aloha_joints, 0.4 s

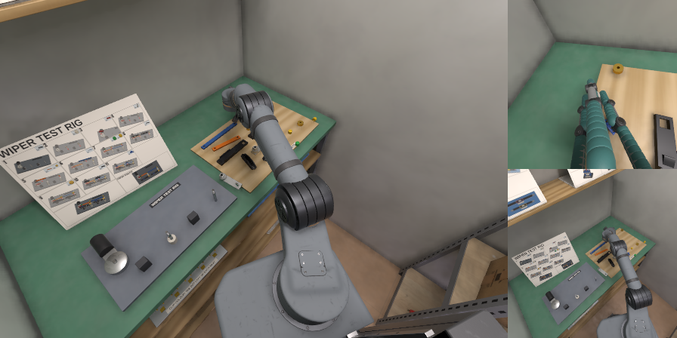R joints 18 -20 74 51 -89 34 63, 907 -167 53, 68 -46 -57, -24 -88 41, 29. Torso joints 745. Camera 11 143 731, 57 -21 -79, -35 -94 0
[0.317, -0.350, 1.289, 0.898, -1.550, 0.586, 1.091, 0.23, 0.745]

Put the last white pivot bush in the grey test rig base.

[0.468, -0.705, 1.123, 1.227, -1.716, 0.774, 1.362, 0.00, 0.745]
